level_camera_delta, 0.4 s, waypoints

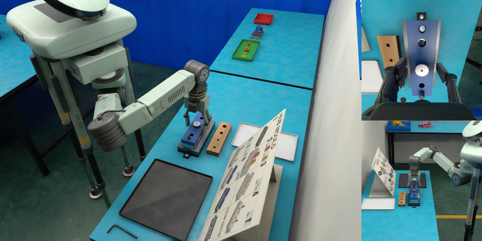R 33 744 833, 0 100 0, -91 0 42, 69. Base. Camera 1620, -3 65 76, 100 4 0

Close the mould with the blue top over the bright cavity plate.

R497452501 B500500500
